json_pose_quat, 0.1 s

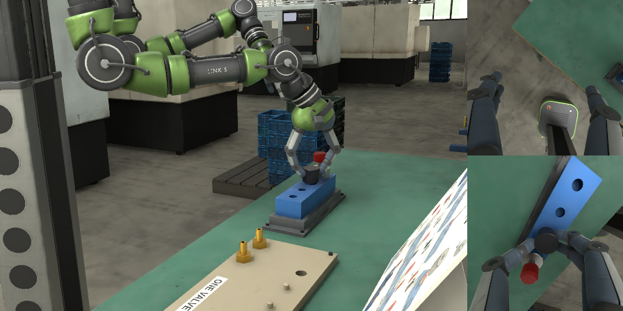R 543 -122 96, -1 0 -100, -100 -6 1, 29, tips 0 -23 145, 12 24 147, -12 23 147. L 506 236 219, 37 7 -93, 8 -100 -4, 126, tips 0 75 145, 12 -74 147, -12 -74 147. Base. Camera 376 -1107 397, 0 97 -26, 100 -1 -3
{"right": {"position": [0.543, -0.122, 0.096], "rotation": [0.005, 0.730, -0.684, -0.003], "gripper": 0.029, "thumb": [0.000, -0.023, 0.145], "index": [0.012, 0.024, 0.147], "middle": [-0.012, 0.023, 0.147]}, "left": {"position": [0.506, 0.236, 0.219], "rotation": [0.029, -0.981, -0.037, -0.190], "gripper": 0.126, "thumb": [0.000, 0.075, 0.145], "index": [0.012, -0.074, 0.147], "middle": [-0.012, -0.074, 0.147]}, "base": [0.000, 0.000, 0.000]}

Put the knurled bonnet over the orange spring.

{"right": {"rotation": [0.004, 0.693, -0.721, 0.001], "gripper": 0.014, "thumb": [0.000, -0.013, 0.142], "index": [0.012, 0.015, 0.145], "middle": [-0.012, 0.013, 0.145]}, "left": {"position": [0.507, 0.236, 0.219]}}
